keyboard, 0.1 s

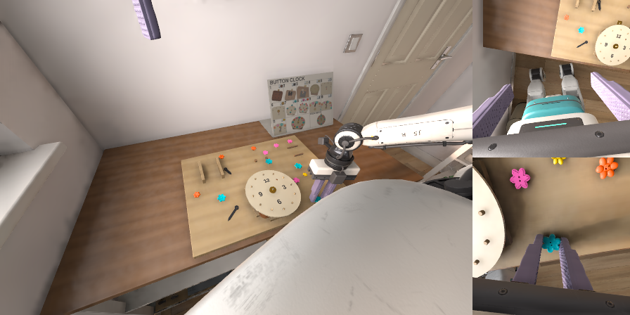R 299 508 310, 0 99 -10, 100 0 -2, 27. L -139 12 152, 0 100 0, 80 0 60, 128. Base. Camera 543, 0 70 72, 100 0 0

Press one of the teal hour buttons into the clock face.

R> x9
